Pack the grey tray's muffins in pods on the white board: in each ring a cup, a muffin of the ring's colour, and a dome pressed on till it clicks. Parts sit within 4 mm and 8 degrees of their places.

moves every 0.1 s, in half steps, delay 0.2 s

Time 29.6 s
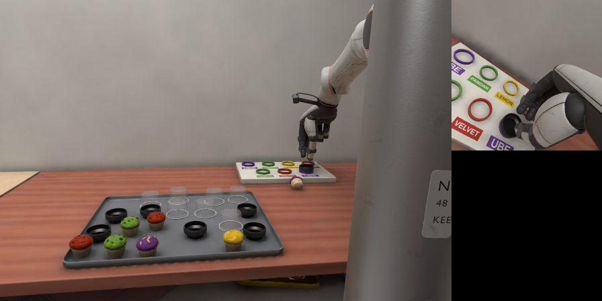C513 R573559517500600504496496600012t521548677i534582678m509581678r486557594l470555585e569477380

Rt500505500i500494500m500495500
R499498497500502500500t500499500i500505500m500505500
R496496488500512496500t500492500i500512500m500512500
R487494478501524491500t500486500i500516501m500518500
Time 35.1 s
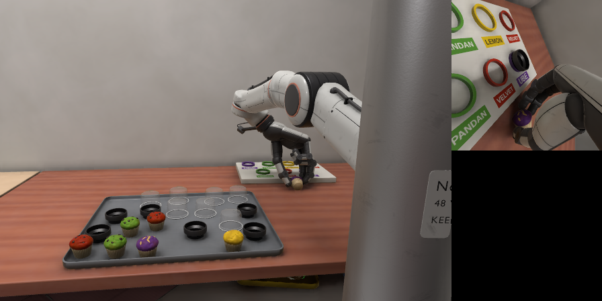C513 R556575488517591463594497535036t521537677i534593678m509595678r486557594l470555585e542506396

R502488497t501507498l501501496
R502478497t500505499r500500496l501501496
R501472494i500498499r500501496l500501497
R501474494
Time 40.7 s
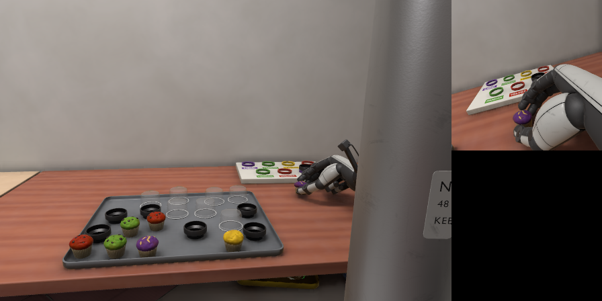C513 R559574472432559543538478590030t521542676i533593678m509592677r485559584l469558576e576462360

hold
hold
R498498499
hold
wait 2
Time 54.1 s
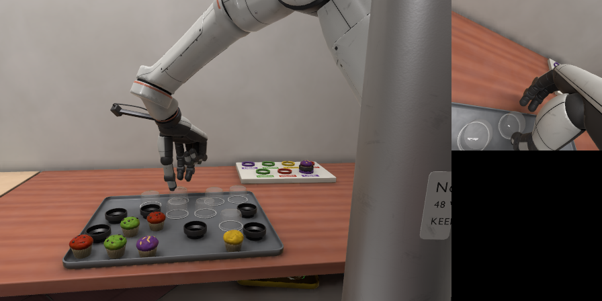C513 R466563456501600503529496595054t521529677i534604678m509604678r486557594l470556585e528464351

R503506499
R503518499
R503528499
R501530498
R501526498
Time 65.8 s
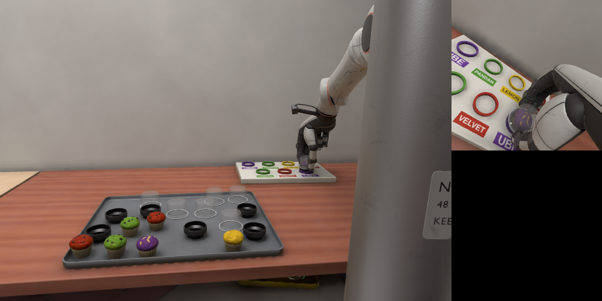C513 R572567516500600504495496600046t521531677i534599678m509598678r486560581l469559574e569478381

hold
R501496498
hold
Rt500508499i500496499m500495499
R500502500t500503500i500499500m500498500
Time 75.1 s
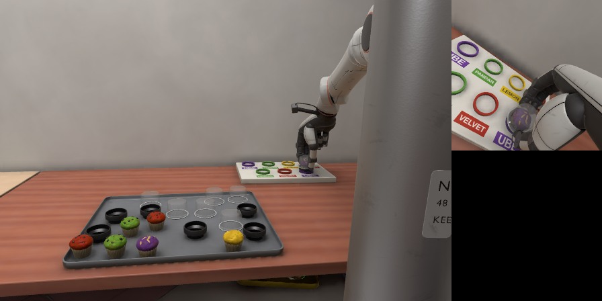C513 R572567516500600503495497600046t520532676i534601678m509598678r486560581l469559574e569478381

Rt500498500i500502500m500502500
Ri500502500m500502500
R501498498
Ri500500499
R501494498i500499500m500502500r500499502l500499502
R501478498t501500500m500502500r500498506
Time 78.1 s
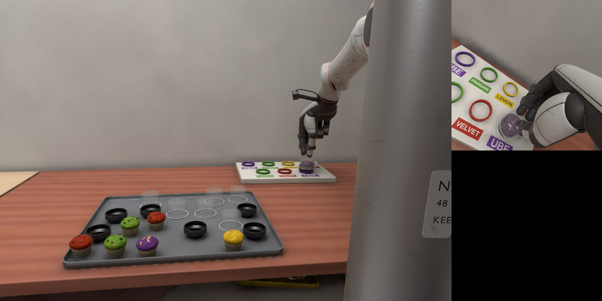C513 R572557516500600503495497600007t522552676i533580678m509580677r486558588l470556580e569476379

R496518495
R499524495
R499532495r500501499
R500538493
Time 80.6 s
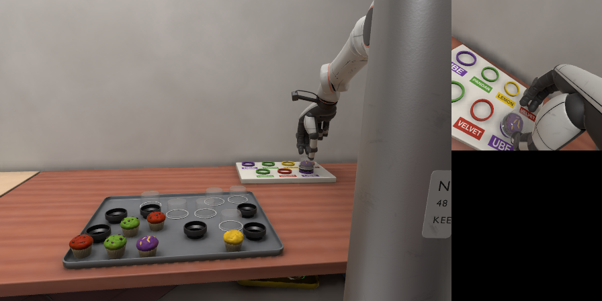C513 R572559516500600503495497600053t521529676i534604678m509603678r486557594l470556584e569476380

R501512498
hold
hold
hold
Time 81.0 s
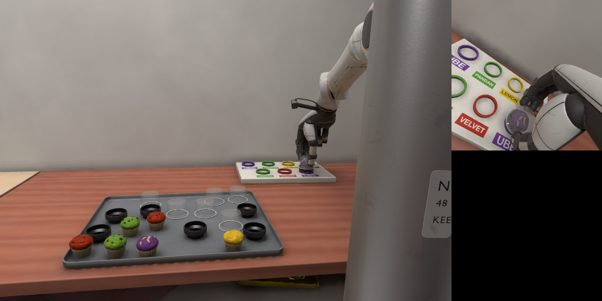C513 R572564516500600503495497600053t521529676i534604678m509603678r486557594l470556584e569477380

Rt500505500i500495500m500495500
hold
Ri500495500m500495500
Rt499500500i500499500m500499500
Rt500503499i499498499r500500498l500500498
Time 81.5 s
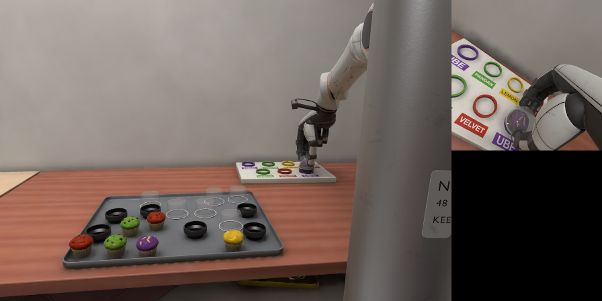C513 R572563516500600503495497600047t521532677i534600678m509599678r486557594l470556584e569477380

Rr500500496l500500496
R499494497t501505499i500497499m500498499r500500496
R499488497i500497500r500500496l501501497
R501488498r500501497l501501497
Rt500504500
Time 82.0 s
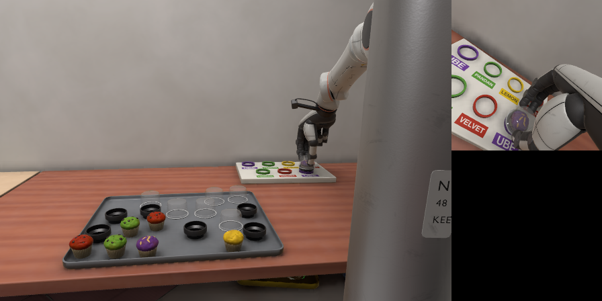C513 R572563516500600503495497600046t521532676i534600678m509599678r486557589l470556581e569477380

R501498498r499502498
hold
hold
R501504498
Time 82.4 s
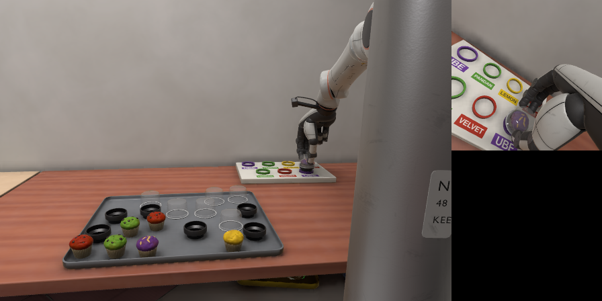C513 R572562516500600503495497600046t521532677i534600678m509599678r486559587l470557578e569477380

R503508499
hold
R501500498
hold
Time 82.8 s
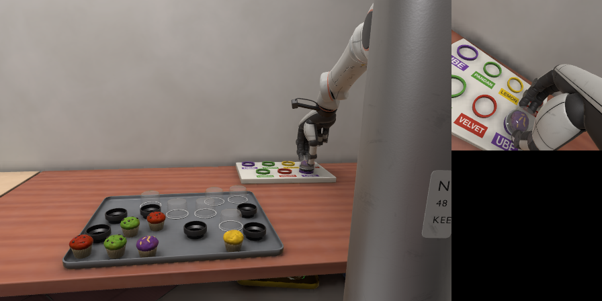C513 R572563516500600503495497600046t521532677i534600678m509599678r486559587l470557578e569477380

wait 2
Rt500502500i500499500m500499500
Rt501500500i500499500m500499500
Rt500499500i500501500m500501500
Rt500498500i500502500m500502500
Rt500498500i500503500m500503500
Rt500497500i500503500m500503500
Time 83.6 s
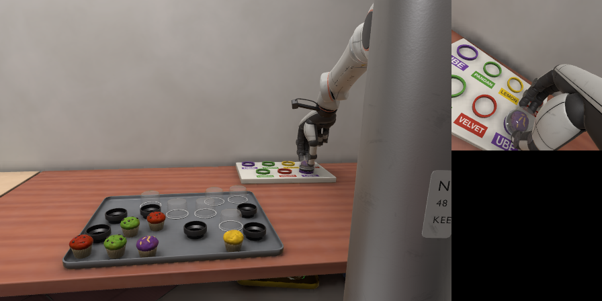C513 R572563516500600503495497600049t521530677i534601678m509601678r486559587l470557578e569477380

Rt500498500m500503500r500499502l500499502
Rt500499500r500500503l500499503
Rr500500503l501498504
Rr500500503l501500502
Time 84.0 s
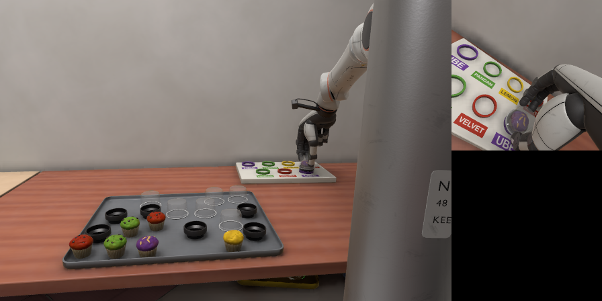C513 R572564516500600503495497600054t521528677i534604678m509604678r486558588l469556580e569477380

Rr500500503l501500503
Rr500500503
Rr500499502l500500502
Rr500499502
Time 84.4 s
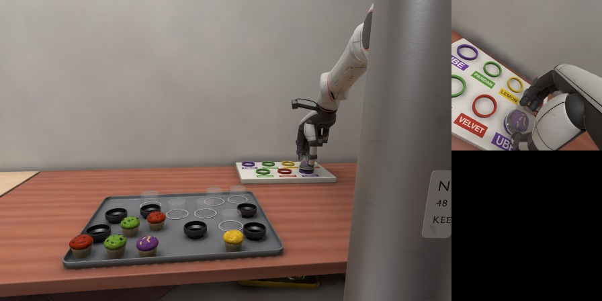C513 R572563516500600503495497600054t521528677i534604678m509604678r486557593l470555584e569477380

hold
R501494498
R501482498e500486500
R501466498e499468502
R499454497e500458500
R499448497e500458500
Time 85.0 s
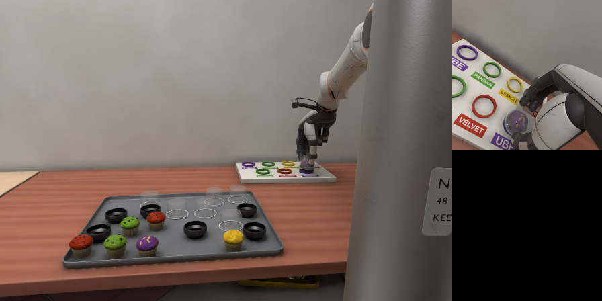C513 R572561516500600503495497600054t521528677i534604678m509604678r486557594l470555584e569473380

R499448497e500460500
R501452498e500460500
R501460498e501462503
R501460498e501460503
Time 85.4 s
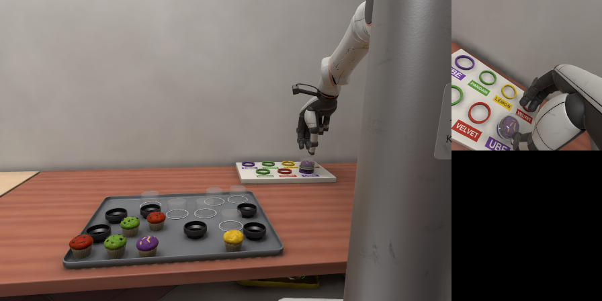C513 R572550516500600503495497600054t521528677i534604678m509604678r486557594l470555584e569464380

R501458498e499460502
R501460498e499460502
R501468498e500462504
R499484497e501478503
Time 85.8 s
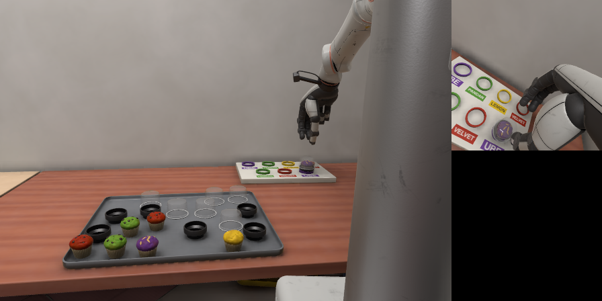C513 R572541516500600503495497600054t521528677i534604678m509604678r486557594l470555584e569455380

hold
hold
hold
hold
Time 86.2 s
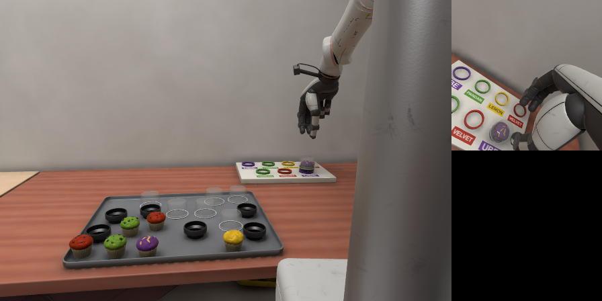C513 R572539516500600503495497600054t521528677i534604678m509604678r486557594l470555584e569452380

R494498487500498500500
R482502473502496501500
R466504452501492503500
R454508433500488504500
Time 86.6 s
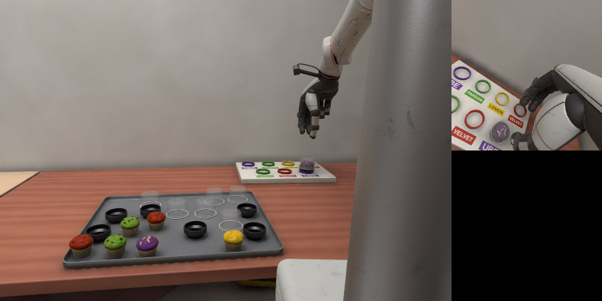C513 R571539514500600503494497600054t521528677i534604678m509604678r486557594l470555584e568450378

R445510420500486504500
R444512415500486504500
R442512414500486504500
R442512414499486506500
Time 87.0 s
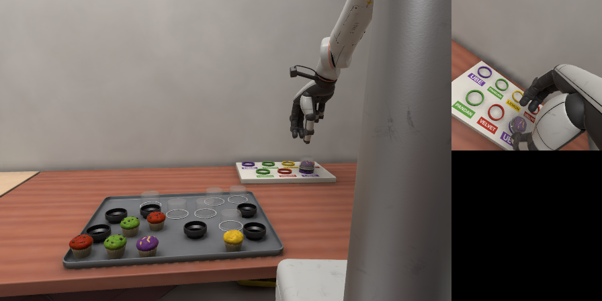C513 R560541500497600504486495599054t521528677i534604678m509604678r486557594l470555584e566440367

R439512415497484505500
R441514416497484505500
R439514415497484505500
R442512414497486505500
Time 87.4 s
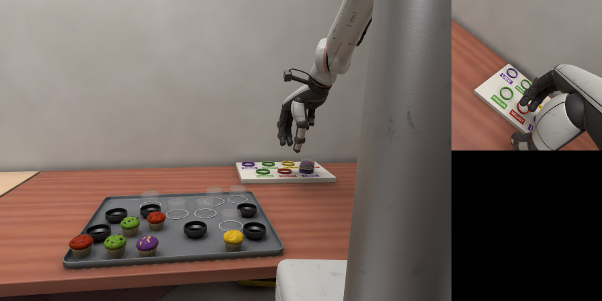C513 R547544481494600504475494597054t521528677i534604678m509604678r486557594l470555584e563433355

R439512415496486507500
R439512415496484507500
R441512416497484505500
R442514414499484506500
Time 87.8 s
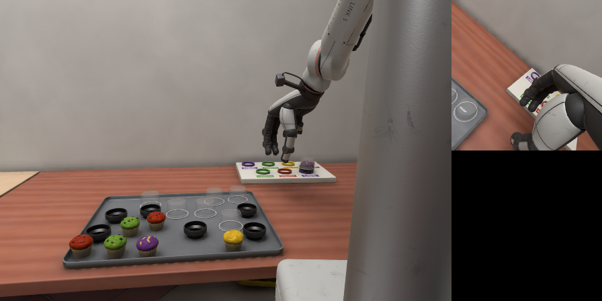C513 R532548460490599502464494593054t521528677i534604678m509604678r486557594l470555584e561429344

R443520417498484508500
R443528419496486507500
R451542431497488505500
R461552444498490503500
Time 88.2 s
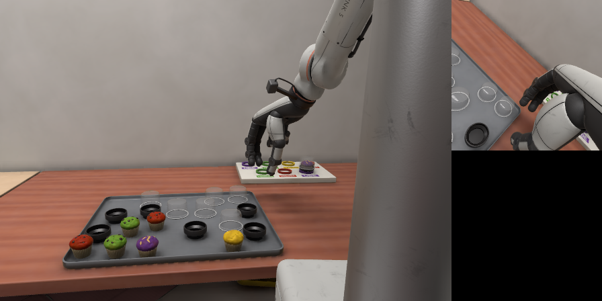C513 R521552444487599501455493589054t521528677i534604678m509604678r486557594l470555584e560427336

R477548468498494503500
R491534488
R499516497499498502500
R501506498
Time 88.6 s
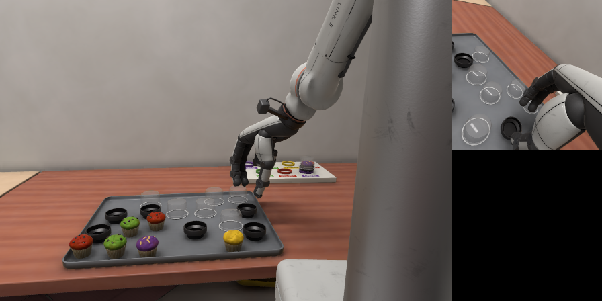C513 R514562434485599499450493586054t521528677i534604678m509604678r486557594l470555584e558427339

hold
hold
R501510498
R501524498
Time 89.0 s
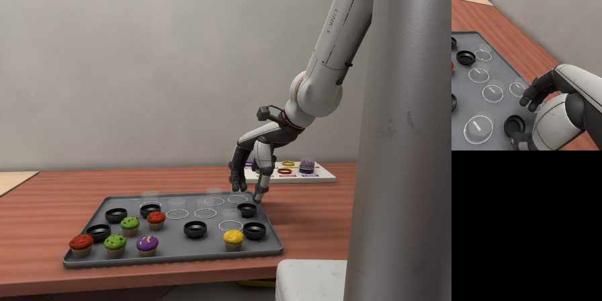C513 R513563434485599499449494586054t521528677i534604678m509604678r486557594l470555584e558428340

R501538498
R503544499
R503536499
R501522498
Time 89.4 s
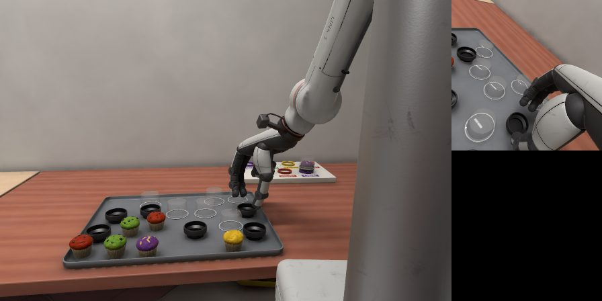C513 R513570434485599498449494586054t521528677i534604678m509604678r486557594l470555584e557430346

R501508498
hold
hold
hold
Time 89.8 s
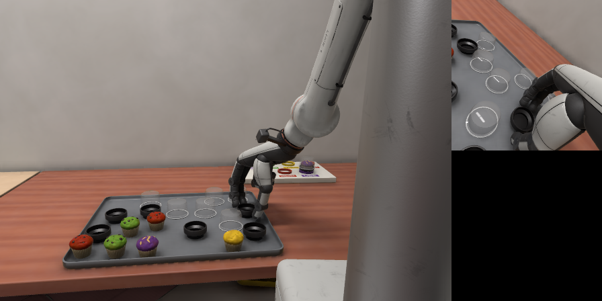C513 R514575434485599498449494586054t521528677i534604678m509604678r486557594l470555584e556431349

Rt500506500i500494500m500495500
hold
Rt500506500i500494500m500495500
Rt500500499i500498500m500495500
Rt500504499i499497499m500499499r500500499
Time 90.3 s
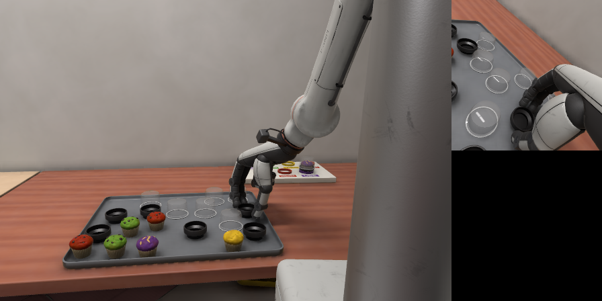C513 R514574434485599498449494586046t521532677i534600679m509600678r486557594l470555584e556431349

Rt500508499i499496499m500498499r500500496l501501497
R501490498l501501496
R501478498r500500496
R501468498r500500496l501501496
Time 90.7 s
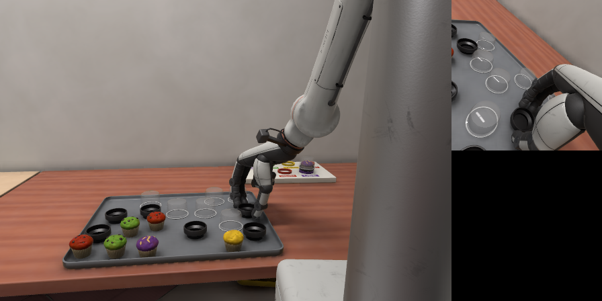C513 R514574434485599498449494586045t521533677i534598678m509599678r486557592l470556583e556431348

R501464498r500500496
R501472498r500501496l500501497
Rt501506498r500501496l500501497
hold
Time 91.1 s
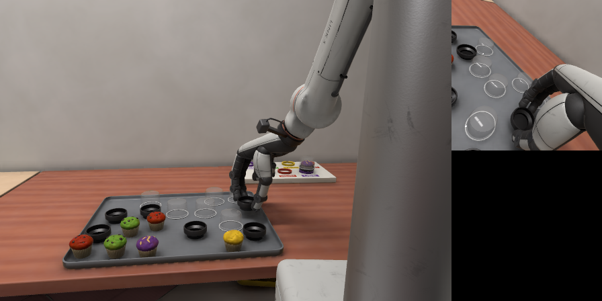C513 R513568434485599499450493586044t521533677i534598678m509599678r486557587l470557578e557429343

Rr500501497l500501497
hold
R503490502r499502498
R505476508500502500500
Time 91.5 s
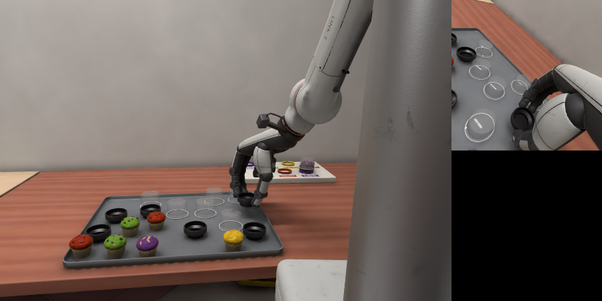C513 R513567434485599499450494586044t521533676i534598678m509599678r486558583l469558575e557429343

R509466528498508499500
R516462559497514498500
R523470586494518499500
R529482599492522498500
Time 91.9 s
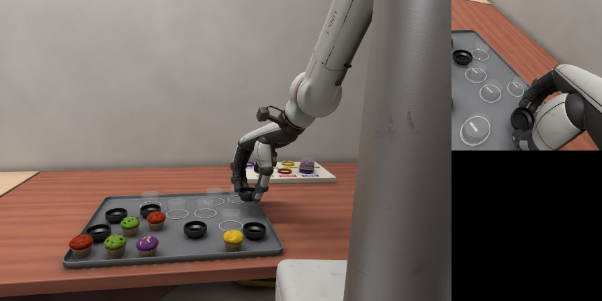C513 R515562439485599498453495588044t521533676i534598678m509599678r486560582l469559574e558428342

R530494602493522496500
R528496605498524496500
R528498605499524497500
R530498605498524499500
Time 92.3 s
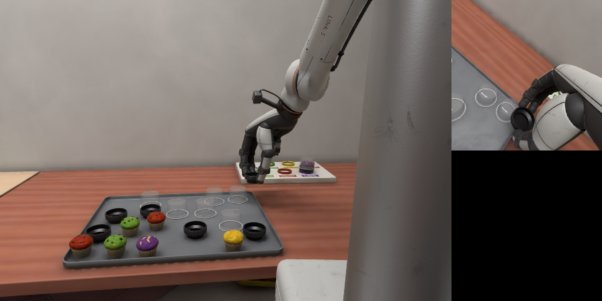C513 R521559461487599494467501594044t521533676i534598678m509599678r485560582l469559574e557434355

R530500605500526500500
R529500604503526499500
R528500601504524498500
R530500602505526499500
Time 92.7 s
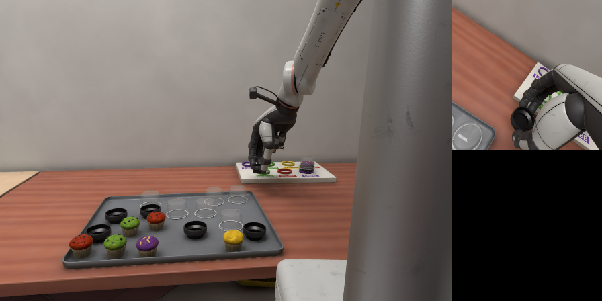C513 R528559487486599495488504599044t521533676i534598678m509599678r485560582l469559574e556443370

R530500602507526500500
R529500604507526500500
R528502601508526498500
R530504602509526496500
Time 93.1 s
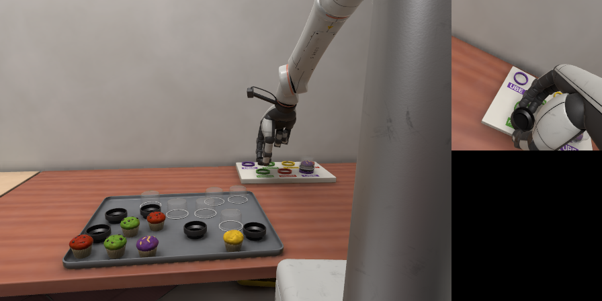C513 R533559507485599499504502600044t521533676i534598678m509599678r485560582l469559574e556455383

R527508598511524497500
R525514594511524497500
R520518575508520498500
R512522547508512498500
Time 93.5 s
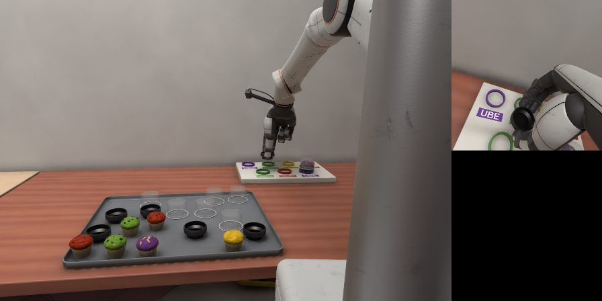C513 R539561530487599505523498597044t521533676i534598678m509599678r485560582l469559574e555473395

R505518522505506499500
hold
R501500498503500499500
hold
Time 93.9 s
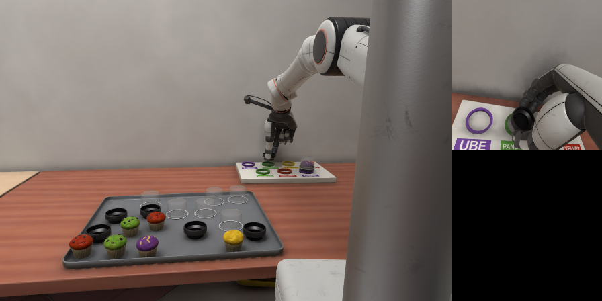C513 R542565540488599509530495595044t521533676i534598678m509599678r485560582l469559574e554483399

hold
R498510499
R497522498t502506500m500497499
R497524498
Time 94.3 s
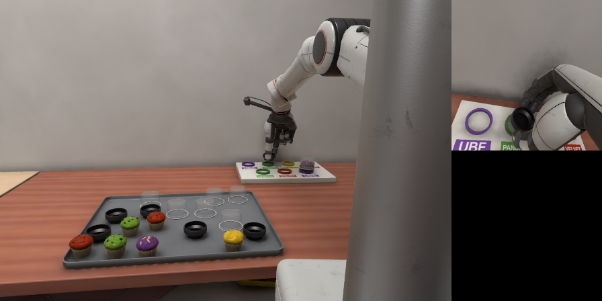C513 R542565540489599510530494595044t521533676i534598678m509599678r485560582l469559574e554483399

R499516497
R501508498
hold
hold
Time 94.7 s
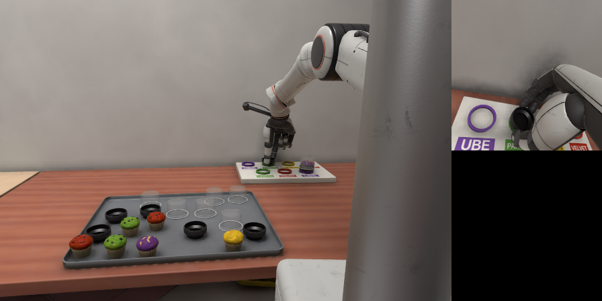C513 R541570540489599510530494595044t522533677i534598678m509599677r485560582l469559574e554484400

hold
Rt500503500i500498500m500499500
Rt500501500i500500501m500499500
Rt500499500i500501500m500501500
R502500497t500498500i500502500m500502500
Rt500498500i500503499m500503500
Rt500497500i500503500m500503500
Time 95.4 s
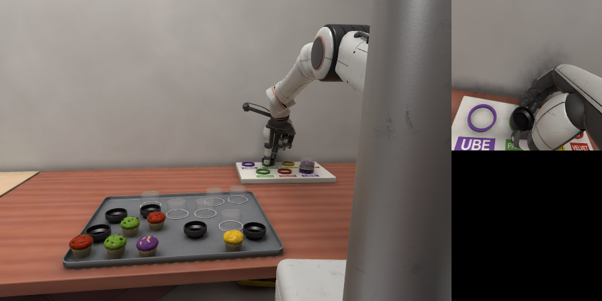C513 R541570540489599510530494595048t522531677i534600679m509600678r485560582l469559574e554485400

Ri500504500m500503500r500499502l500499502
Rr501497504
Rr501496505l501496505
Rr500499508l501497505
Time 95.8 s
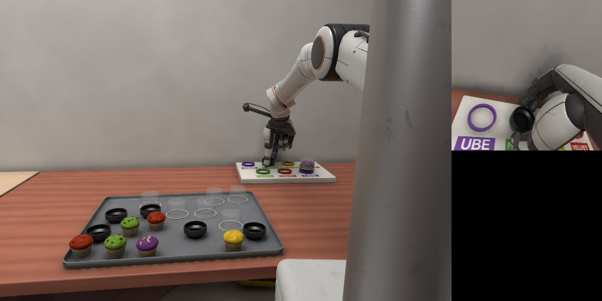C513 R541570540489599510530494595054t522529677i534604678m509604678r486558584l469558576e554484400

R501490498t500500499i500500499l501499504
R501474498r499501505l501500503
R492456486500498500500r500500503l501500503
R476444462500496500500
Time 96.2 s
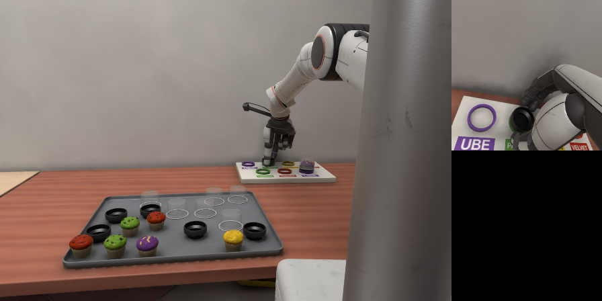C513 R541568540488599510530494595054t522529676i534604678m509604678r486557591l470556581e554483400

R459448440500494500500l500500502
R448464424500492500500r500500501l500500502
R439484415498490499500
R440494410498488499500
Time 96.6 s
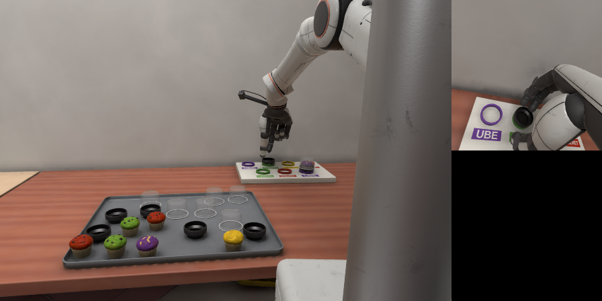C513 R531558526488599511525493596054t522529676i534604678m509604678r486557594l470555584e551466391

R440498410497488501500
R438500409497488501500
R437500411497490501500
R435502410497490501500
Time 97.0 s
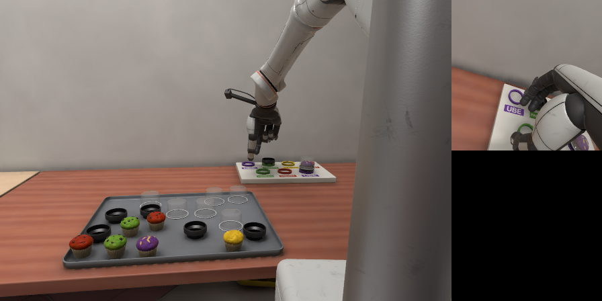C513 R519557509487599510518492598054t522529676i534604678m509604678r486557594l470555585e548452379

R439502412497488501500
R439500412497488501500
R438500409497490501500
R436502408497490501500
